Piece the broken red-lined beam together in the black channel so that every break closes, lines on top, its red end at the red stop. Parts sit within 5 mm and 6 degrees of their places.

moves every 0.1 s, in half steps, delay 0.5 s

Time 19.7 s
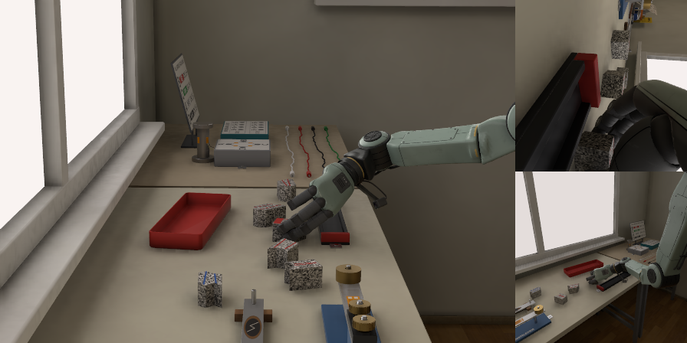C513 R517630671419558507486493401035t520530648i531584650m508584650r486551567e636570658

R500496500
R500490500i500501500m500501500
R500476500t500499500i500501500m500501500
R500452500t500495500i500505500m500505500r500500501
R500436500499506498500t500490500i500508500m500508500r500498506
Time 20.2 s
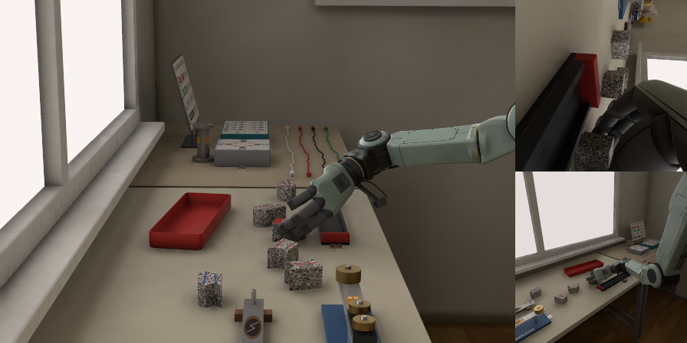C513 R517630671419559507486493401037t519528649i531585651m508584650r486551567e636570658

R498452494497524492500t500490500i500509500m500509500r500497508
R497476491494542487500r500497508
R499488490491546486500r500499506
R499492492492544488500r500500504
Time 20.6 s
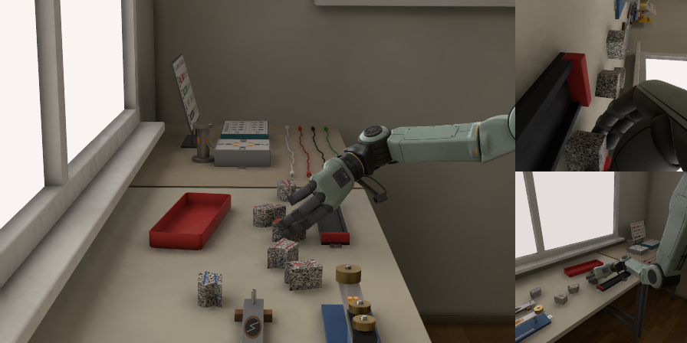C513 R517627671419559507486493401039t519527649i531586650m508586650r486551567e637570657

R497494492492542488500r500501503
R496494493490538491500
R498496494491536492500r500500501
R498496494491536492500
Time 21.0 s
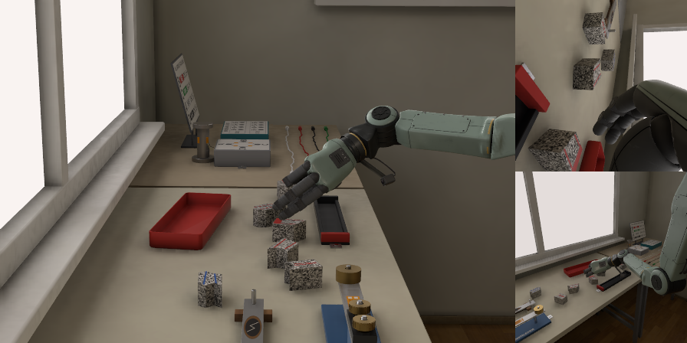C513 R517617671427565522465492407060t519517649i531595650m508596650r487548576e643571653

R496494495489536493500
R496496495489534493500
R496496495488534496500
R498496494488536496500
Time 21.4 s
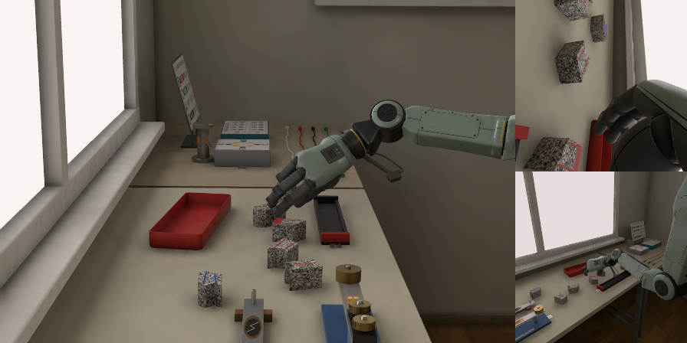C513 R517616670443573537437490423061t519516649i531596650m508596650r487549579e648572649

R498496494488538496500
R496496495486538496500
R497496497487540498500
R497496497485542499500
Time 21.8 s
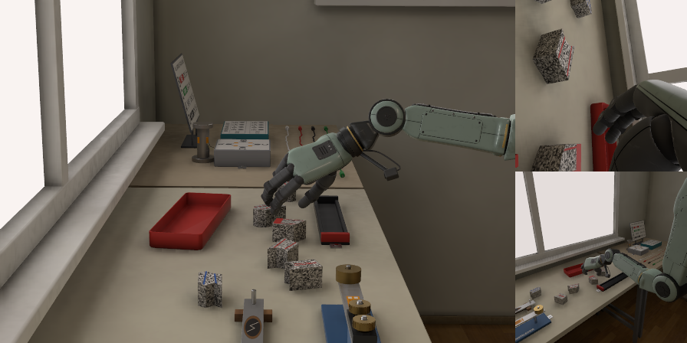C513 R517616669458579545418489443061t519516649i531596650m508596650r487548580e648572648

R497494497483544499500
R499494496484548501500
R498496494484550503500
R496496495483552506500
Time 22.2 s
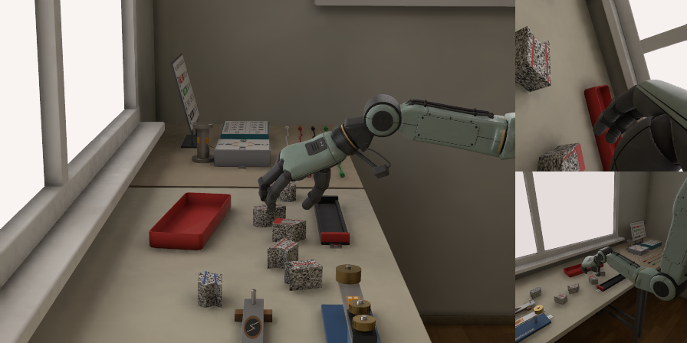C513 R517615668474585547405487470061t519516649i531596650m508596650r487548580e646572647

R499498496481556506500
R499496496482558508500
R499496496482556510500
R501496496486556513500
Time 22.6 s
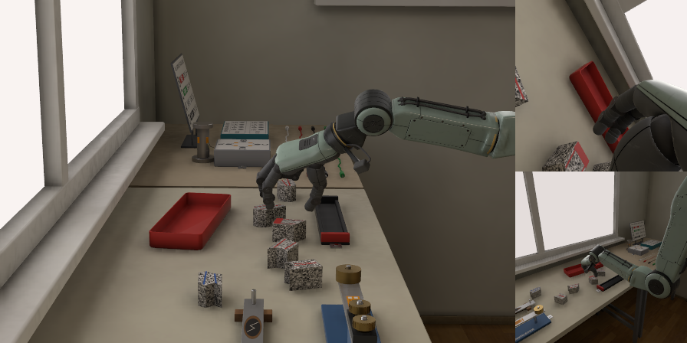C513 R517614667489590542401485506061t519516649i531596650m508596650r487548580e641571646

R501498496486556515500
R503500495488556515500
R503498495491556516500
R501498496491556518500
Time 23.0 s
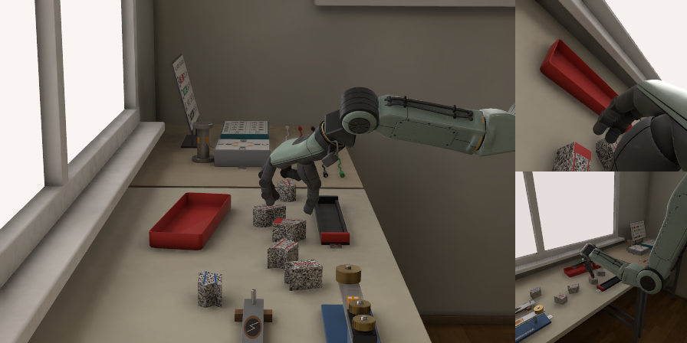C513 R517614666500595531414484549061t519516649i531596650m508596650r487548580e633570644

R503500495494556519500
R504500492496556518500
R502500493498556520500
R502502493500554519500
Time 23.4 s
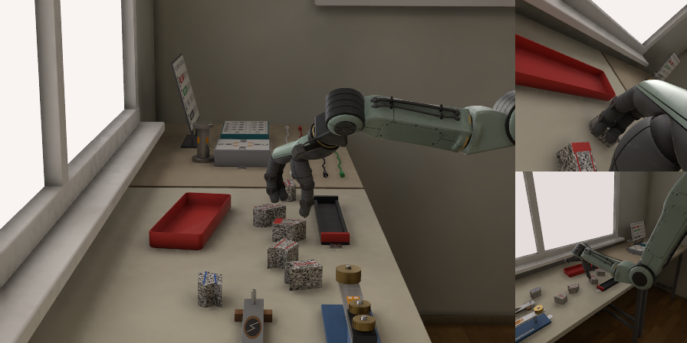C513 R518613665499598521445482581061t519516649i531596650m508596650r487548580e625567642

R502504493501548515500
R501506496502538512500
R501506497501526508500
R501504497501514504500
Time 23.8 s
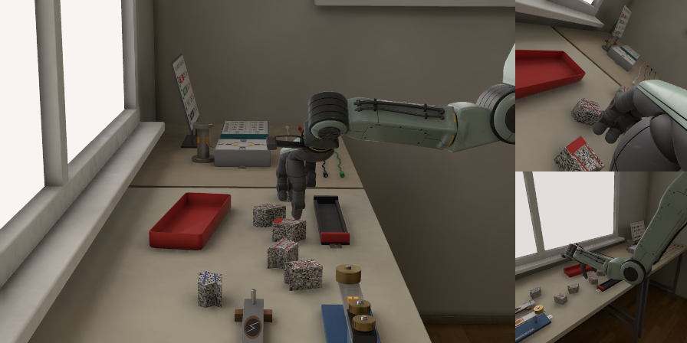C513 R518613663493598518487481597061t519516649i531596650m508596650r487548580e617564639

hold
R500500500
hold
hold
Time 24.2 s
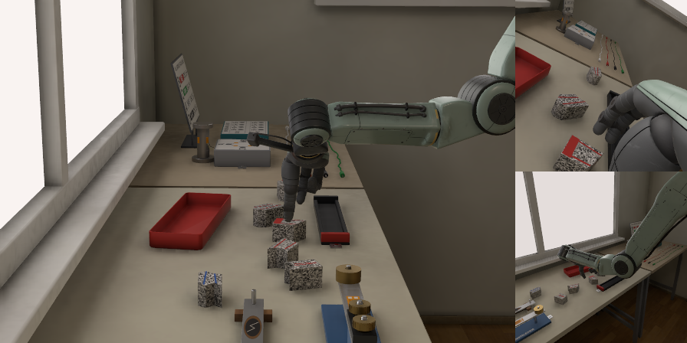C513 R518614662488597523522480595061t519516649i531596650m508596650r487548580e607560636

R499506509
R498514520
R496526533
R495538540
R494542527498498501500
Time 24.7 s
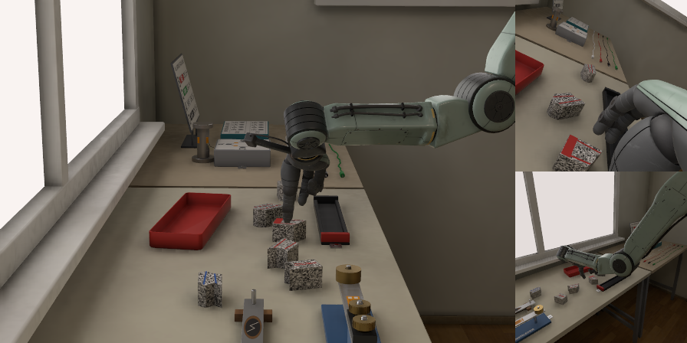C513 R519615662488596524526480594061t519516649i531596650m508596650r487548580e605559636

R496540512
R497532503
R496520501
R498510501
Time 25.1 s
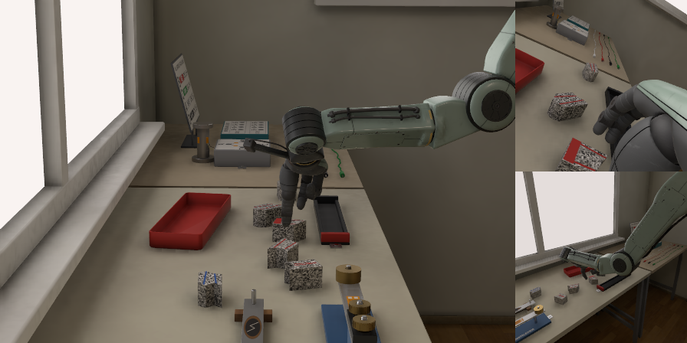C513 R518619668488596524526480594061t519516649i531596650m508596650r487548580e605558637

hold
hold
hold
Rt500504500i500496500m500496500
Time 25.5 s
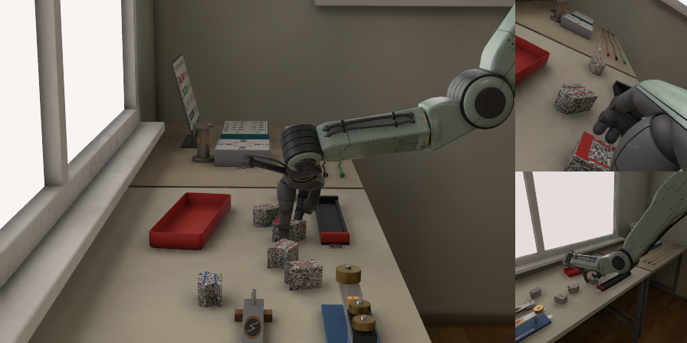C513 R517627670488597523525481595061t519516649i531596650m508596650r487548580e603557639

Rt500507500i500492500m500493500
Rt500510500i500490500m500490500
Rt500511500i500489500m500489500
Rt500510500i500489500m500489500
Rt500510500i500498500m500498500
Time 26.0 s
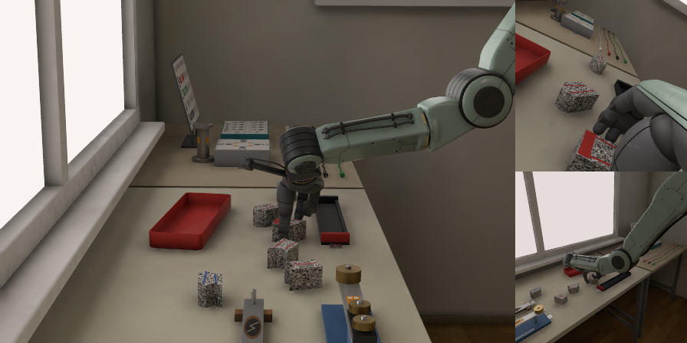C513 R517628670488597523525481595061t519516649i531596650m508596650r487548580e602557639

Rt500502499i499497499m500498499
Rt501508498i499494498m500496498r500500497
Rt501513496i499490497m499491496r500500496
Rt501515496
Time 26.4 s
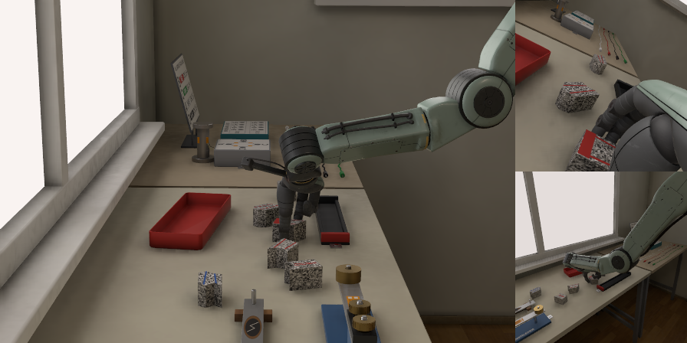C513 R517628670488597523525481595040t519526649i531585650m508586650r487548580e602557639

R499494498t501517496i499490498m500491497r500500497
R499482498m500492498r500500497
R500466500r500500497
R500448500t502518496r500501497
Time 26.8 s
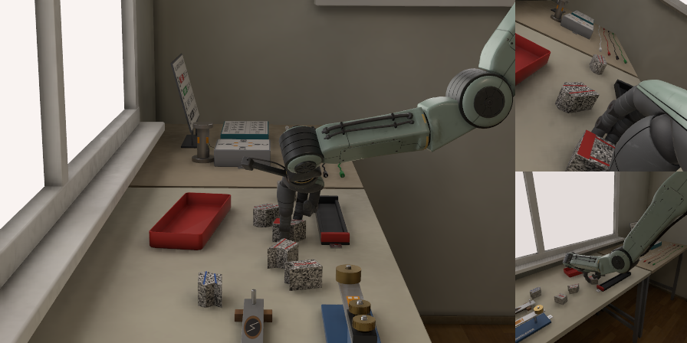C513 R517628670488597523525481595037t519527649i531583650m508584650r487548579e602557639

R500446500r500501497
R500460500
R500478500r500501497
R500490500
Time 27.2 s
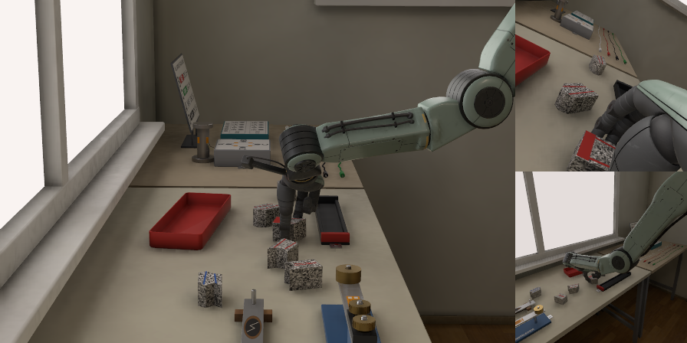C513 R517627670488597523525481595035t519527648i531582650m508582649r487548574e603557639

hold
Rr500502498
hold
R500496500
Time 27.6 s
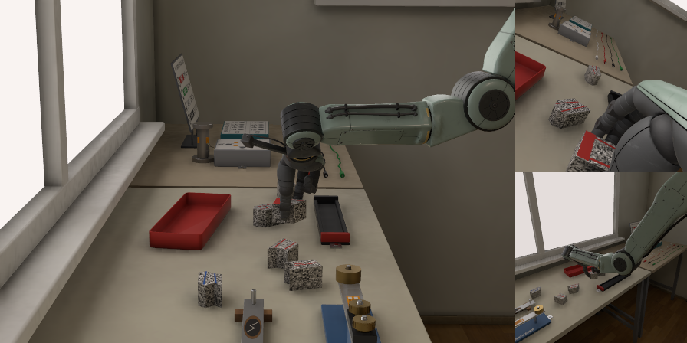C513 R517617670488597523525481595035t519527648i531581650m508582649r487549571e605558639

R503490501500496500500
R507486502500486500500
R514484504500474500500
R521484506500462500500
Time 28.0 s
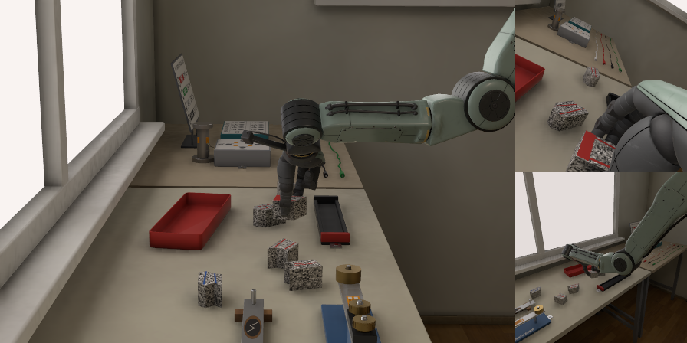C513 R517615670488597523525481595035t519527648i531581650m508582649r487551568e605559639

R526486508501452502500
R531490511499446503500
R531492511498444501500
R531494511500442500500
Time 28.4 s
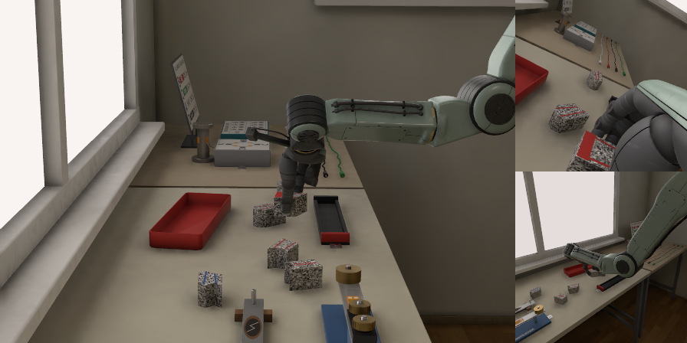C513 R518613671487597522518481597035t519527648i531581650m508582649r487552567e608560639

R529498511499442503500
R529500511499444503500
R529502509498448501500
R526504508498450501500
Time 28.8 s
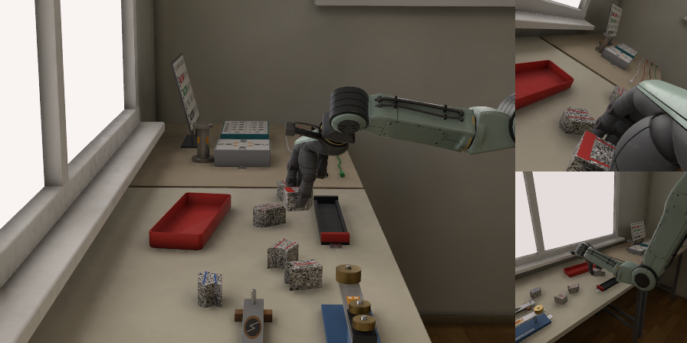C513 R523611672479597514481482597035t519527648i531581650m508582649r487552567e627568643

R522504509500454500500
R522504507500458500500
R520506508498458501500t503518496
R520506508498458501500
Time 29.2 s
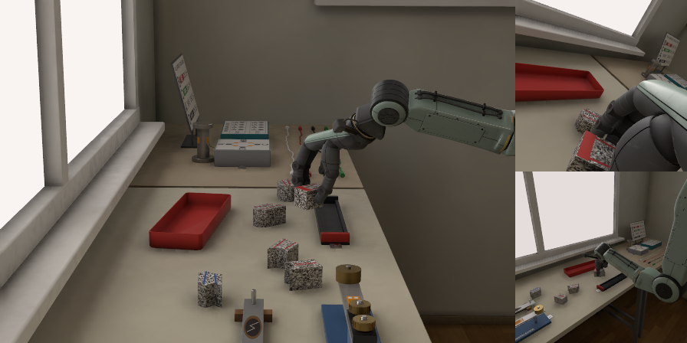C513 R529610674476597503442483579035t519527648i531581650m508582649r487552567e648572646

R519508506500460500500
R517512507500460500500
R515514508500458500500
R513518506499458498500
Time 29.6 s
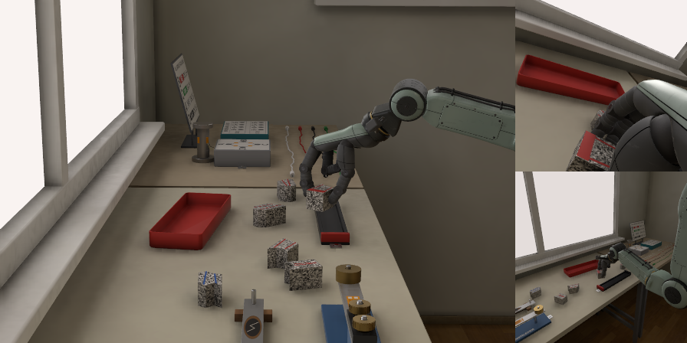C513 R534611675476597495420483558035t519527648i531581650m508582649r487552567e658572646

R510520505499462498500
R507522502500478500500
R504520499500492500500
R502512499
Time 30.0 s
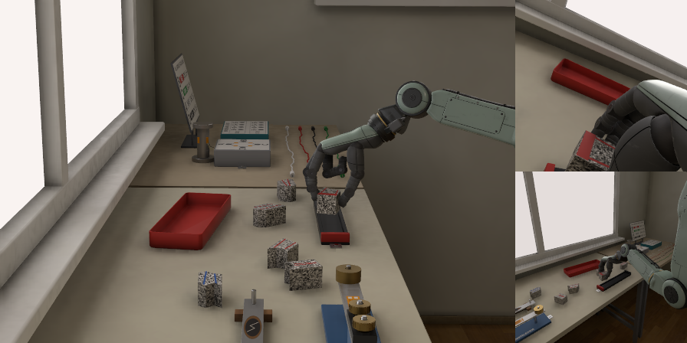C513 R538614677479597487405483527035t520527648i531582650m508582649r487552567e658572645

hold
hold
R499504492
R501510485500498500500
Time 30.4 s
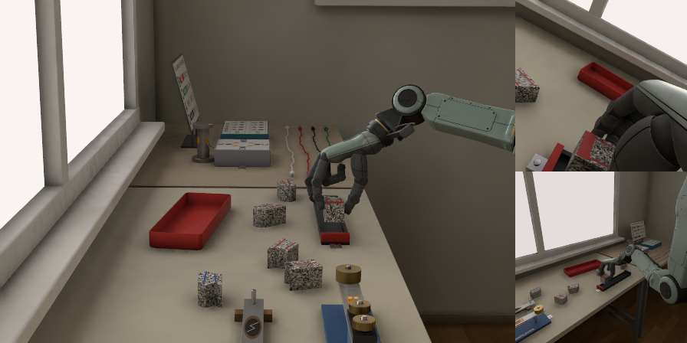C513 R540619677483597482401484505035t520527648i531582650m508582649r487552567e654572647

R502518487
R500522494
R499522496
R499516498
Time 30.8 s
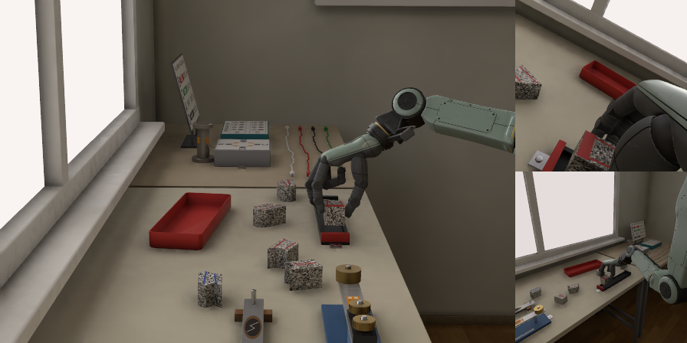C513 R540620677483597482401484505035t520527648i531582650m508582649r487552567e654572647

R501510497
R501506496
hold
hold
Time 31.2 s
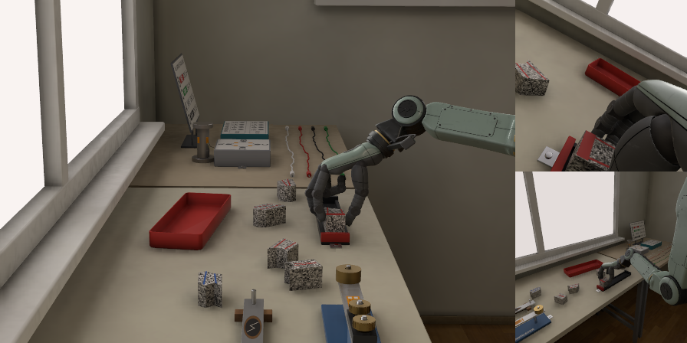C513 R541624675483597482401484504035t520527648i531582650m508582649r487552567e655572647

hold
Rt501509498i499495499m500497499
Rt499500500i500499500m500499500
R502498499t500499500i500501500m500501500
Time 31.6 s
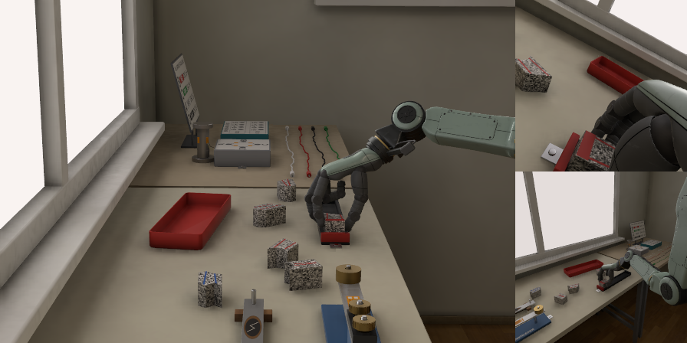C513 R540626674483597482401484504035t520527648i531582650m508582649r487552567e655572647

R502496499
R500488500t501500500i500501500m500501500
R499478498t500499500i500501500m500501500
R496456495500496500500t500495500i500505500m500505500r500500501
R492440490499488498500t500491500i500510500m500509500r500498505
R483450482503468497500t500491500i500511500m500510500r500498506
